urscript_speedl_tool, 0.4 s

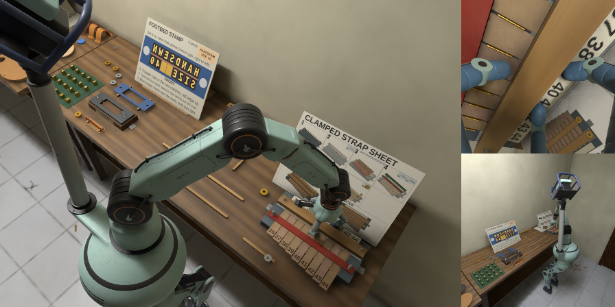R 309 1093 551, 4 100 3, 64 -5 77, 58, tips 0 -39 137, 31 19 137, -31 19 138. Base. Camera 1954, 0 79 61, 100 0 0

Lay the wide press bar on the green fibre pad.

speedl(in_tool([0.000, 0.001, -0.010, 0.00, 0.00, 0.00]), a=5)
rq_move(156)
set_thumb([0.000, 0.008, -0.005])
set_index([-0.005, -0.005, -0.006])
set_middle([0.005, -0.004, -0.006])
set_base([0.000, 0.000, 0.000])
